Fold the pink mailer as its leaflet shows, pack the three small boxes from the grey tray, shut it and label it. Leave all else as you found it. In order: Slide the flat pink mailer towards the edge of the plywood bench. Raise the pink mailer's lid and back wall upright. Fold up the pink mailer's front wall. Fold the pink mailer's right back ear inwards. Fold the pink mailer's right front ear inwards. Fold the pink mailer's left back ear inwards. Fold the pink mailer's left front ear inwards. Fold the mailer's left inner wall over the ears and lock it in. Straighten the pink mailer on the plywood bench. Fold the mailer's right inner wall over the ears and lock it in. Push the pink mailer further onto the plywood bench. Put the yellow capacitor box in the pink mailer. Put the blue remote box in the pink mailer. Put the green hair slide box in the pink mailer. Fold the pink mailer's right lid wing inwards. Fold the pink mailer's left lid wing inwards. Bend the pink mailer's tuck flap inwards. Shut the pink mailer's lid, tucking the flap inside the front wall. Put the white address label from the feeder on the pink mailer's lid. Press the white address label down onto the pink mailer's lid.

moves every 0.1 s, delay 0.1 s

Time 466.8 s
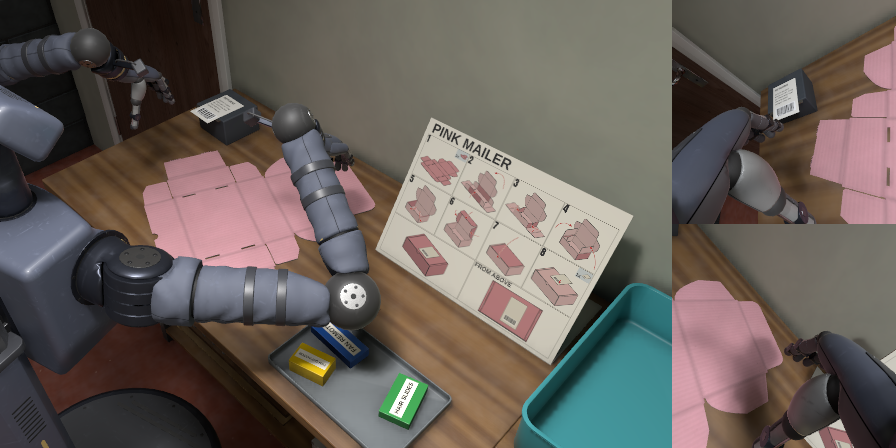C542 R488701507500600500548500588096t515488623i521606624m504606625r487607622l472604602e503695421 L395695560500600500452500412096t515512623i521394624m504394625r487393622l472396602e308671556

hold
R500498500 L500498500
R500493500e500494500 L500493500e500494500
R500487500e500486499 L500487500e500487500
R500481500e500481500 L500481499e500481500
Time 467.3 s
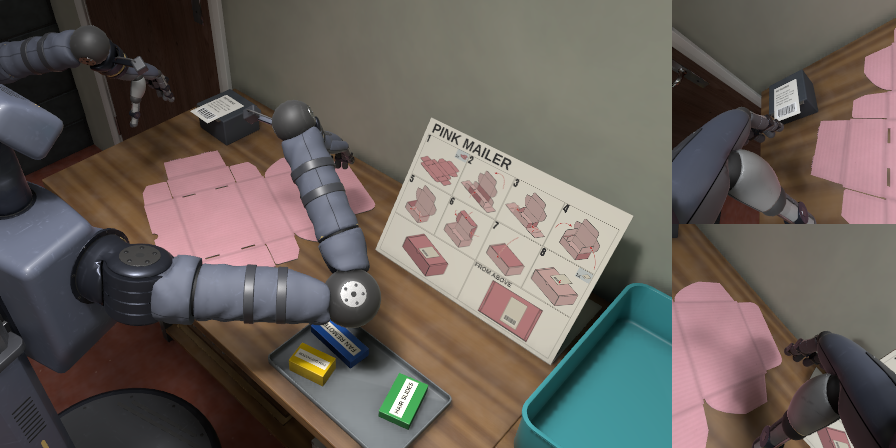C542 R488699507500600500548500588096t515488623i521606624m504606625r487607622l472604602e503694422 L395693560500600500452500412096t515512623i521394624m504394625r487393622l472396602e308670556

R500477499e500480502 L500477499e500478500
R500474500e500478503 L500474500e501477500
R500475500e500477501 L500475501e500477500
R499478500e500477500 L499478500e500478500
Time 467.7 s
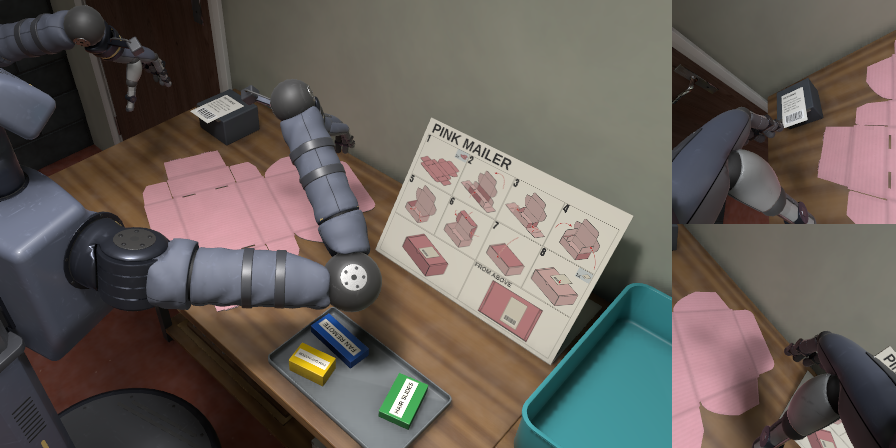C542 R488690507500600500548500588096t515488623i521606624m504606625r487607622l472604602e503685422 L395684560500600500452500412096t515512623i521394624m504394625r487393622l472396602e308661556

R499478500e500478500 L499478500e499478500
R500478500e500478499 L500478500e500478500
R500478500e500478500 L500478500e500478500
R500479500e500479499 L500479500e500479500
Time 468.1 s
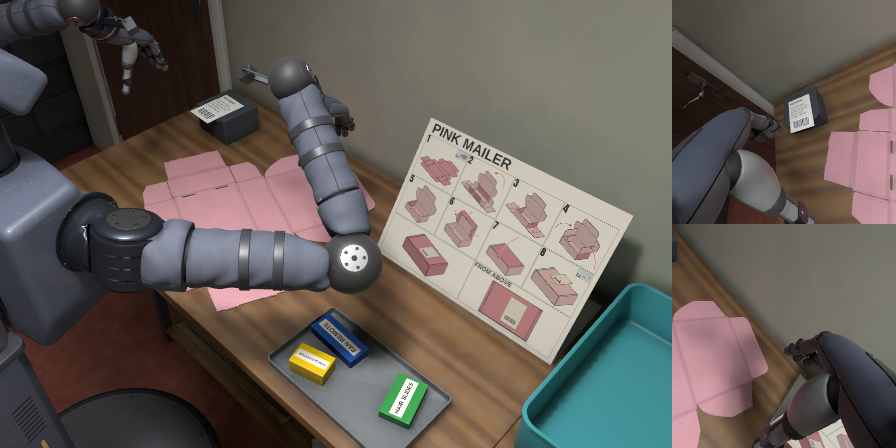C542 R488679507500600500548500588096t515488623i521606624m504606625r487607622l472604602e503675422 L395673560500600500452500412096t515512623i521394624m504394625r487393622l472396602e308651556

R500479500e500479500 L500479500e500479500
R500479500e500479500 L500479500e500479500
R500480500e500479499 L500480500e500479500
R500479500e500479499 L500479500e500479500
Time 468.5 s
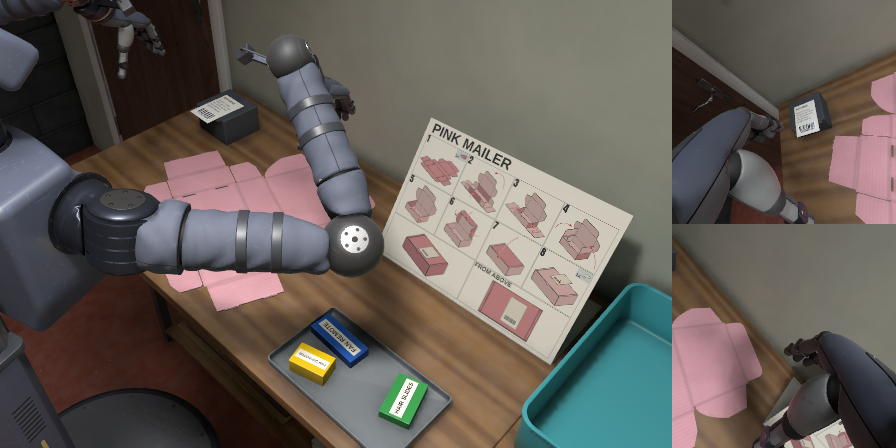C542 R488670507500600500548500588096t515488623i521606624m504606625r487607622l472604602e503666422 L395663560500600500452500412096t515512623i521394624m504394625r487393622l472396602e308642556

R500480499e500479499 L500480500e499480500
R500485500e500482498 L500485500e499482500
R500491500e500487497 L499491500e499488500
hold
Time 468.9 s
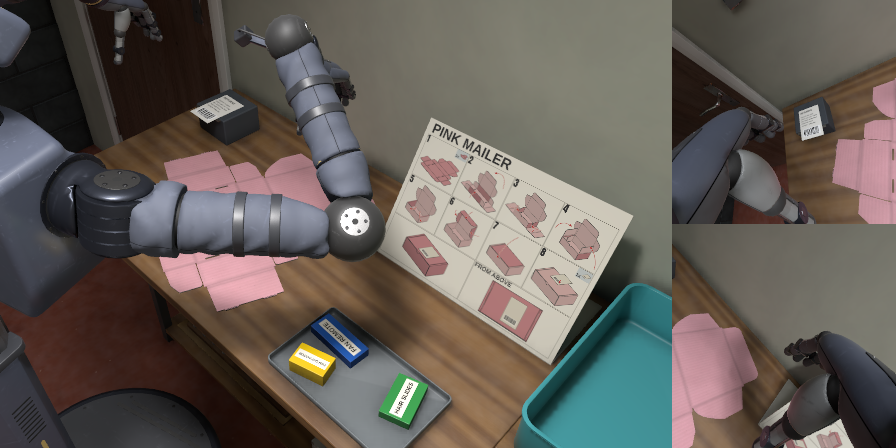C542 R488662507500600500548500588096t515488623i521606624m504606625r487607622l472604602e503657422 L395656560500600500452500412096t515512623i521394624m504394625r487393622l472396602e308633556

L500500500
hold
hold
L500499499
B499500498
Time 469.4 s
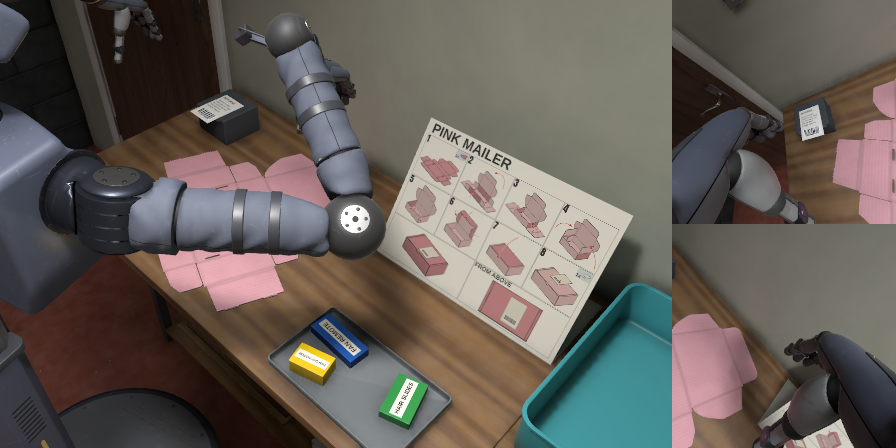C542 R488662507500600500548500588096t515488623i521606624m504606625r487607622l472604602e503656421 L395656560500600500452500412096t515512623i521394624m504394625r487393622l472396602e307632556

B497500490
B493500477
B489500463
R501499496 L501498497 B485501451
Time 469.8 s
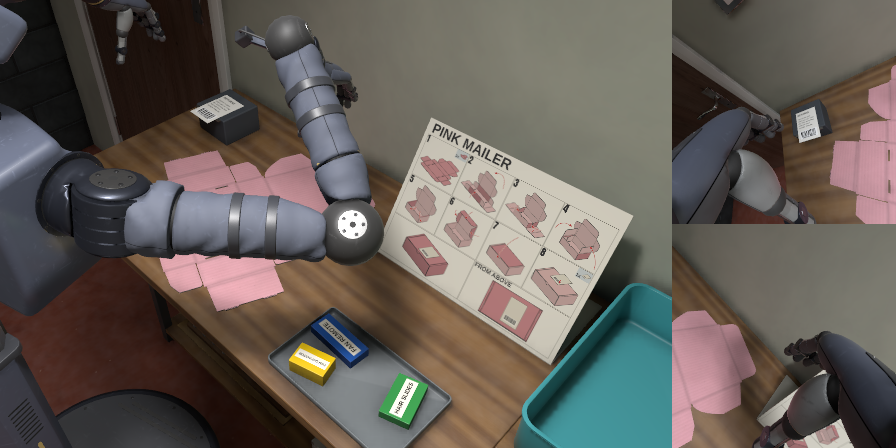C542 R490662502500600500551500586096t515488623i521606624m504606625r487607622l472604602e501656416 L398656558500600500449500414096t515512623i521394624m504394625r487393622l472396602e311632557

B482501441
L501499498 B479501435
R499500499 B477501430
B477502425
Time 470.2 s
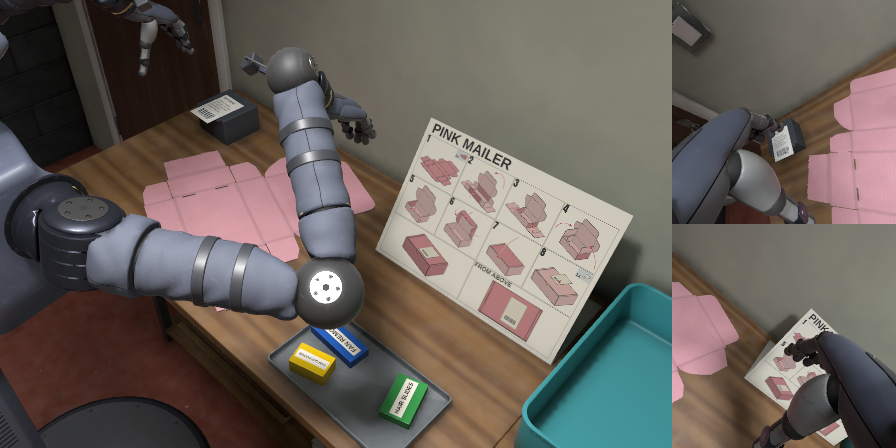C542 R495662477500600500563500578096t515488623i521606624m504606625r487607622l472604602e492656386 L412656546500600500437500422096t515512623i521394624m504394625r487393622l472396602e328632557

B477502424
B477502428
B478501433
B481501439
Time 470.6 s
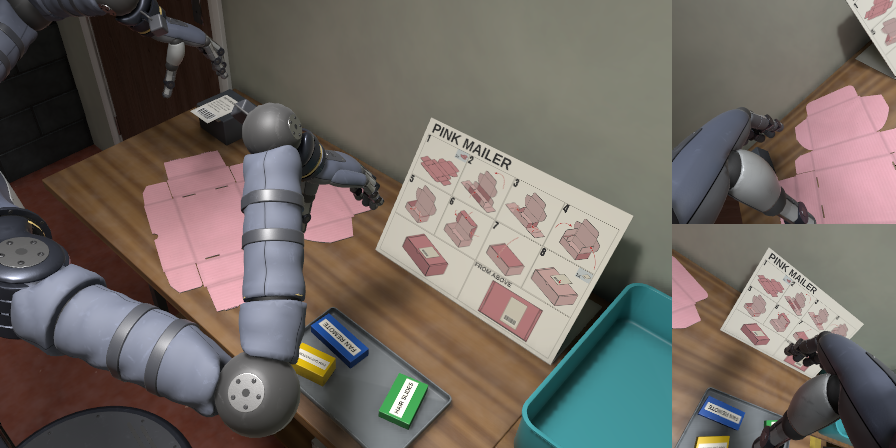C542 R495662437500600500579500562096t515488623i521606624m504606625r487607622l472604602e472656349 L431656523500600500421500438096t515512623i521394624m504394625r487393622l472396602e351632554

B483501447
B487501458
B491501471
R501500502 L500500502 B495500484
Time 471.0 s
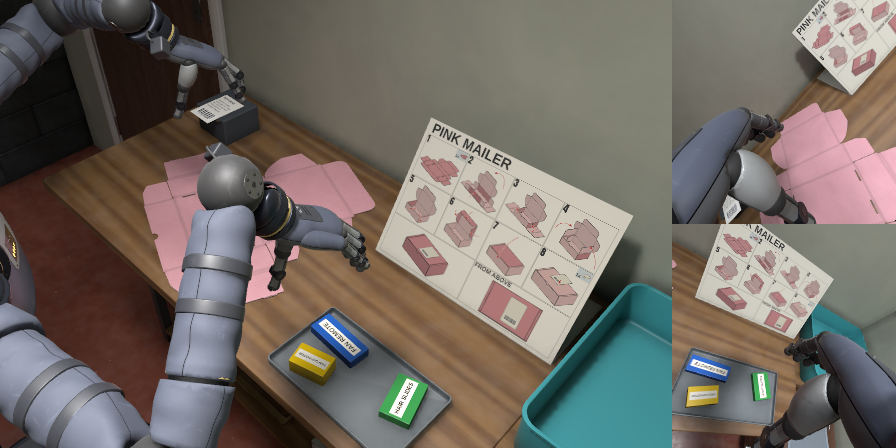C542 R489662407500600500588500547096t515488623i521606624m504606625r487607622l472604602e452656326 L440656503500600500412500453096t515512623i521394624m504394625r487393622l472396602e367632548

R501500504 L500501503 B496500499
B491500515
L499500502 B481500533
R497498500 B471499550
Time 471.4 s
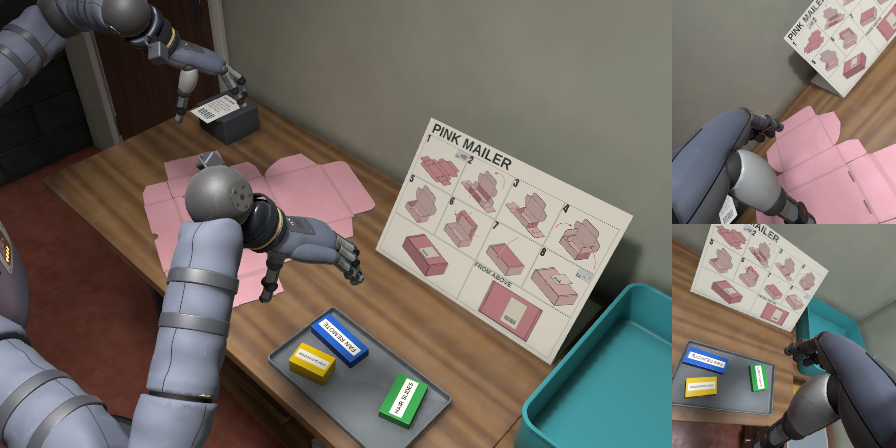C542 R486662403500600500589500545096t515488623i521606624m504606625r487607622l472604602e449656324 L440656500500600500411500455096t515512623i521394624m504394625r487393622l472396602e366632546

R495497500 L494497499 B465498562
L495498500 B462498566
B462498563
B466498557
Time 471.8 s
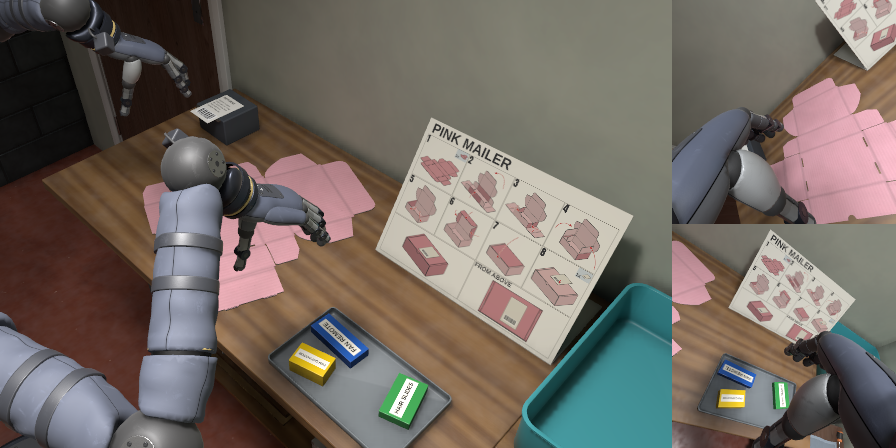C542 R475662418500600500582500557096t515488623i521606624m504606625r487607622l472604602e451656337 L415656507500600500418500443096t515512623i521394624m504394625r487393622l472396602e330632541

B474499545
B483499528
R502501500 B493500511
L504502501
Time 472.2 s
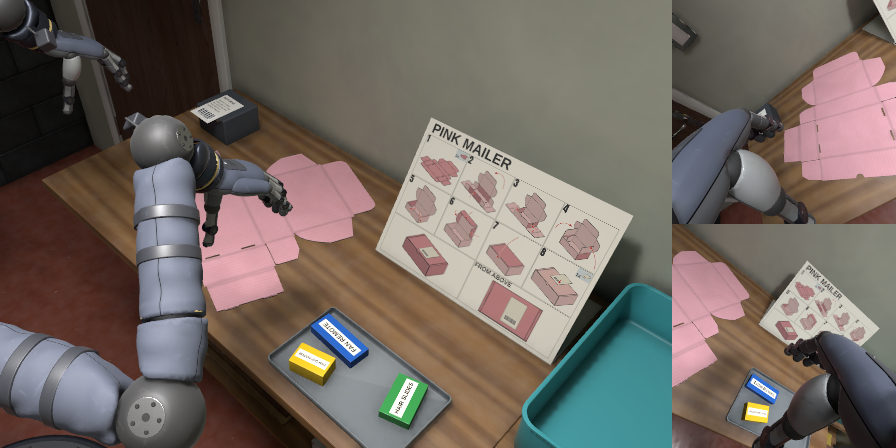C542 R460662432500600500572500570096t515488623i521606624m504606625r487607622l472604602e450656347 L386655510500600500428500430096t515512623i521394624m504394625r487393622l472396602e303632532

L504501500
R502501499
hold
R498498499
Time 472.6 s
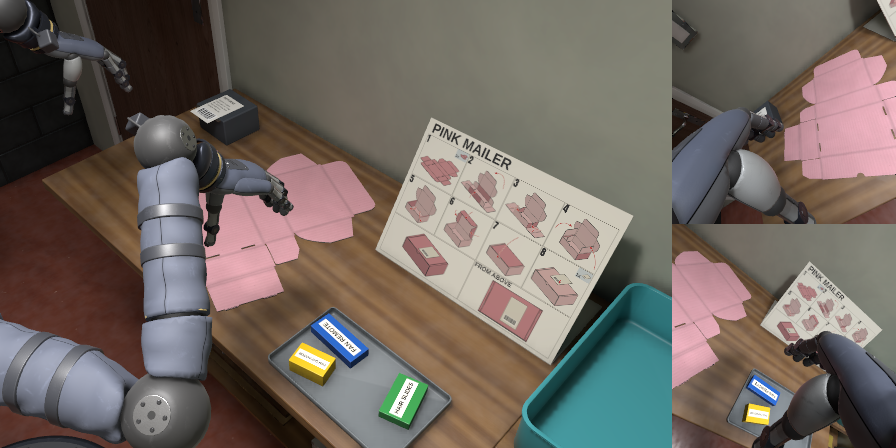C542 R462662432500600500571500570096t515488623i521606624m504606625r487607622l472604602e450656346 L388656511500600500429500430096t515512623i521394624m504394625r487393622l472396602e303632532

hold
hold
hold
hold
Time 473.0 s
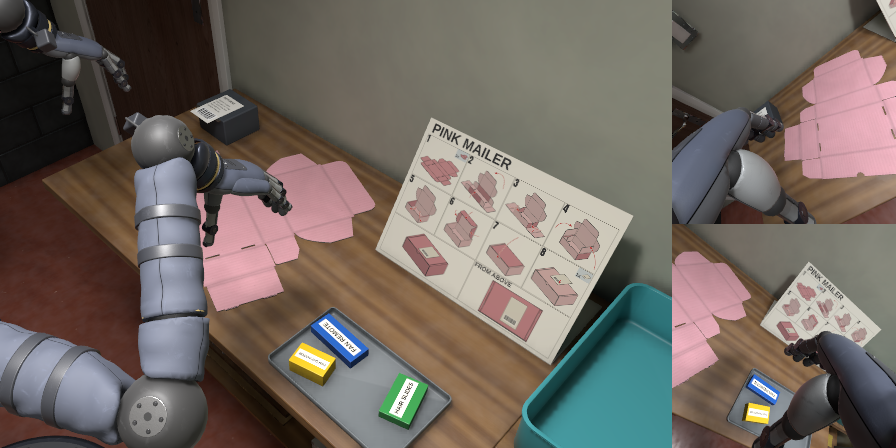C542 R461662432500600500571500570096t515488623i521606624m504606625r487607622l472604602e450656346 L387656510500600500429500430096t515512623i521394624m504394625r487393622l472396602e303632532

hold
Le507512501
Le513524502
Le514528502
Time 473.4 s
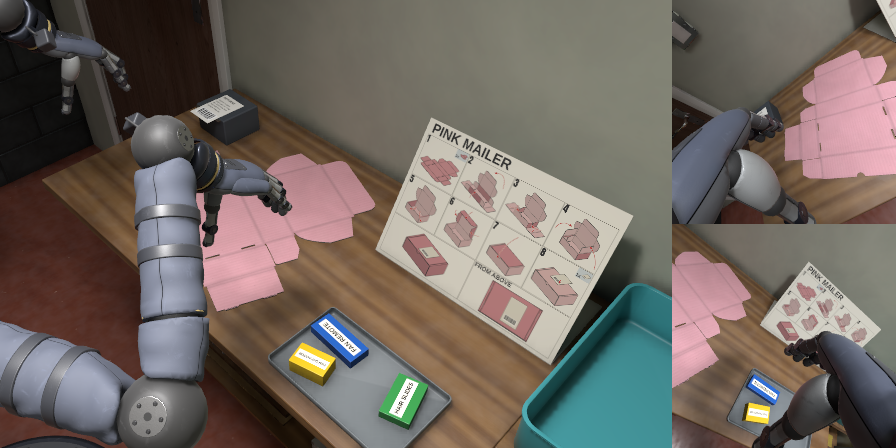C542 R461662432500600500571500570096t515488623i521606624m504606625r487607622l472604602e450656346 L387655510500600500428500430096t515512623i521394624m504394625r487393622l472396602e304634532

Le516527500
Le518527498
Re500500500 Le517526497
Le513520497
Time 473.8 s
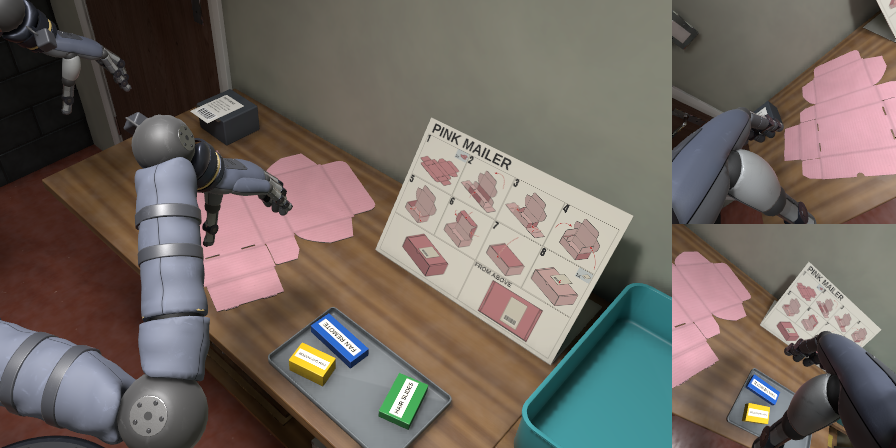C542 R461662432500600500571500570096t515488623i521606624m504606625r487607622l472604602e450656346 L387656510500600500429500430096t515512623i521394624m504394625r487393622l472396602e310646533

hold
hold
hold
hold
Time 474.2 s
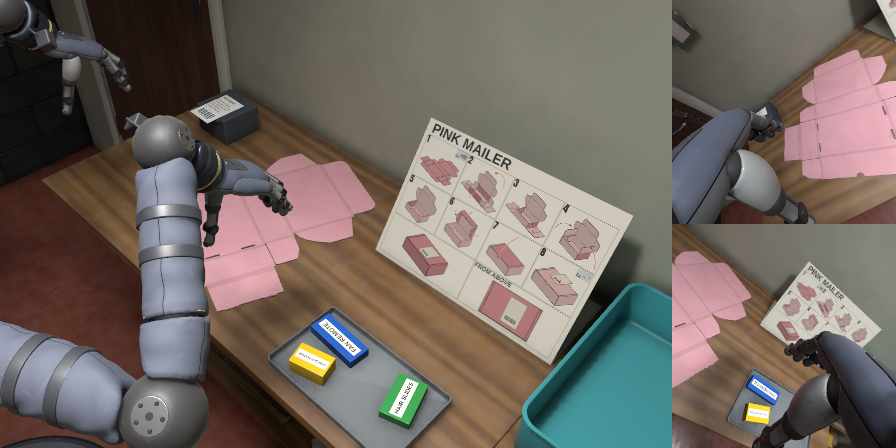C542 R461662432500600500571500570096t515488623i521606624m504606625r487607622l472604602e450656346 L387656510500600500429500430096t515512623i521394624m504394625r487393622l472396602e314651532

hold
Lt509495502i500496498m500499500
Lt540471500i502488494m500489498r500496499l500499500
Lt559440485i504472483m500473493r498485494l497496497
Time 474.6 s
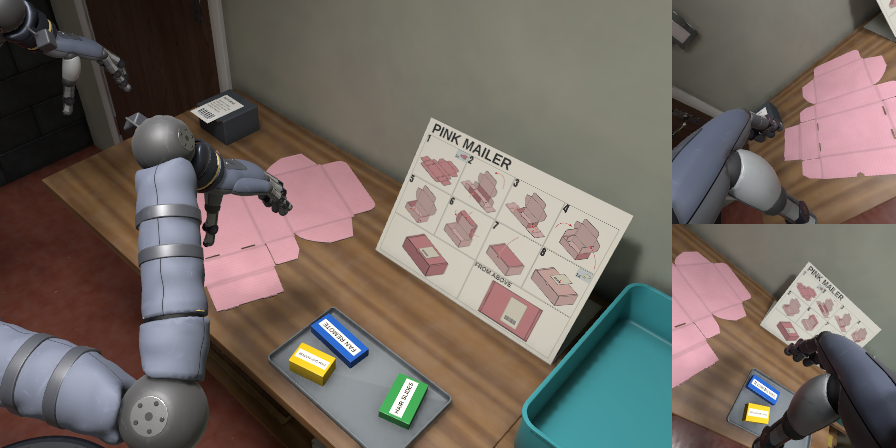C542 R461662432500600500571500570096t515488623i521606624m504606625r487607622l472604602e450656346 L387656510500600500429500430096t520510624i521394624m504393625r487393622l472396602e314651532

Lt548416465i505464474m500465486r497476489l493489491
Lt507412452i504471476m500470483r496473484l490483485
Lt483438463i502486486l491486487
Lt479467479m500490491r498490491
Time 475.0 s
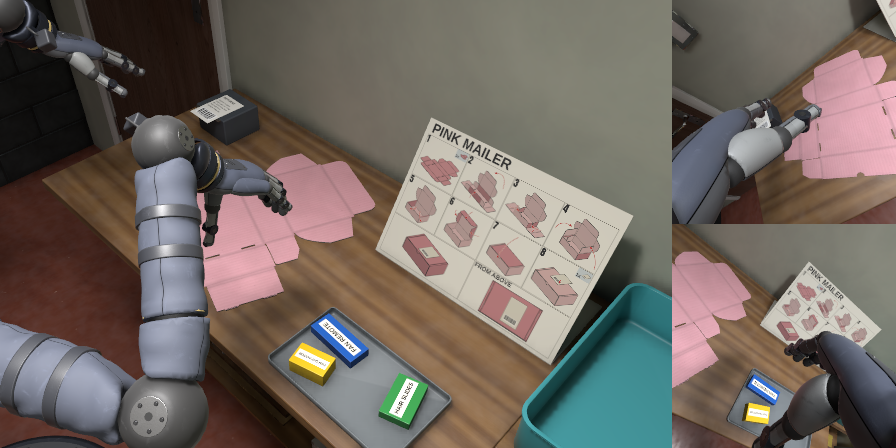C542 R461662432500600500571500570096t515488623i521606624m504606625r487607622l472604602e450656346 L387656510500600500429500430044t574416587i526359600m504355610r484366608l465385594e314651532

Lt488489494i501498497m501494494r499494493l497496495
Lt494497499m501495496r499494493l498496496
Rt509505502i500504498m500501500
Rt540530500i501512494m500511498r500505499l500501499 Lt500500499m500499499l499496495
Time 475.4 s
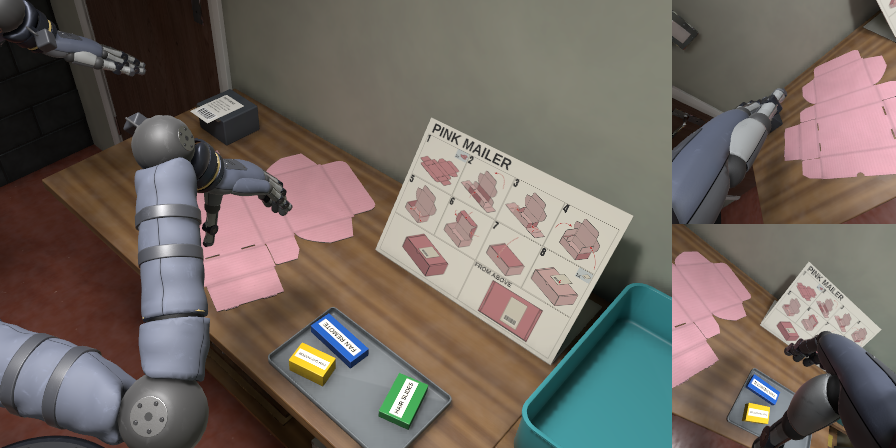C542 R461662432500600500571500570096t515488623i521606624m504606625r487607622l472604602e450656346 L387656510500600500429500430029t557397574i527360601m505347602r483357599l461381590e314651532

Rt559560485i504528483m500526493r498515494l497504497 Lt499499500m500499499
Rt549584465i505536474m500535486r497524488l493512491 Lt498499500m500498497
Rt507588452i505529476m500530483r496526484l489518485 Lm500498498
Rt483562464i503514486m501518487l491516485 Lt500501500m500498497
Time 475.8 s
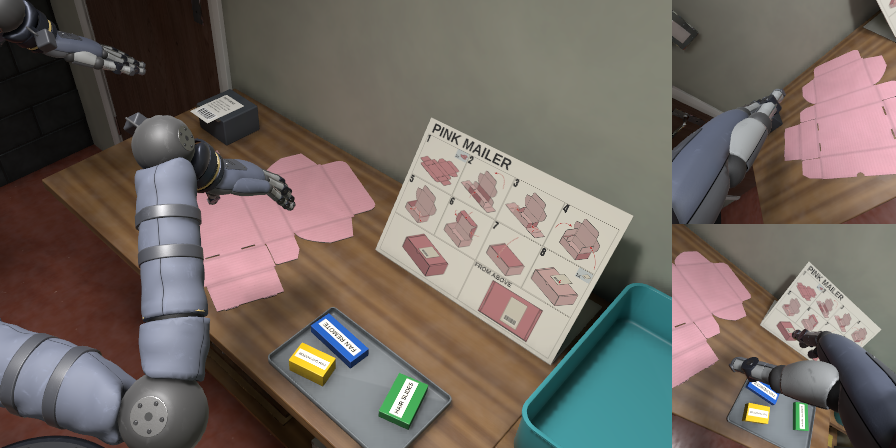C542 R461662432500600500571500570074t575541611i524629611m504631619r486621616l470607601e450656346 L387656510500600500429500430028t556396574i527360601m505347603r482355597l461380589e314651532

Ri501504495m501512489r498510492 Lt501500500
Ri500503497r499509491 Lm500499499
Rt494503499m500504496l499502497 L500500500m500501501
R497513508499501501500 L504512510500502501500e488498503
